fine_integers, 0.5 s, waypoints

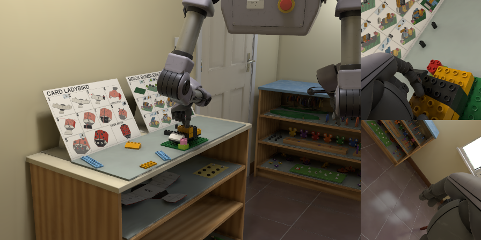R 377 -259 972, 3 -32 -95, 96 -24 11, 96, tips 15 -12 123, 26 105 124, 5 106 125, -16 106 122, -40 102 103. L 307 385 883, 2 -1 -100, -77 -64 0, 15, tips 14 -25 108, 23 -66 110, 5 -45 63, -12 -42 56, -28 -40 51. Base. Camera -1306 -175 1361, 91 33 -25, 34 -94 1
37666,-25924,97174,22691,17413,-2517,9600,1503,-1207,12306,2592,10543,12443,500,10634,12532,-1610,10619,12174,-3972,10202,10318,30668,38461,88259,28428,-13239,321,1503,1436,-2523,10813,2259,-6583,11008,500,-4469,6265,-1173,-4237,5600,-2761,-3959,5146,0,0,0

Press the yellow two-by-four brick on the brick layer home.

37664,-25917,97172,22688,17412,-2512,9600,1499,-1201,12307,2592,10539,12445,500,10631,12533,-1610,10615,12175,-3972,10200,10320,30608,38500,88656,28721,-12762,38,347,1590,-2864,10860,2214,-6121,11014,500,-4361,7467,-1139,-4039,6646,-2713,-3778,5914,-7,-6,1
